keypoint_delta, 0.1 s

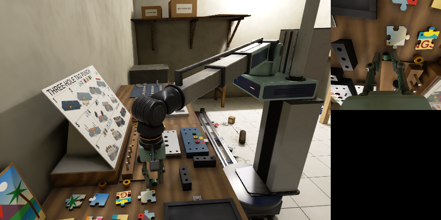R -49 416 465, 0 100 0, -98 0 -19, 29. Base. Camera 443, -1 37 93, 100 3 0

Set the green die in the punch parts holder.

R500509500500500500500500500 B500500500
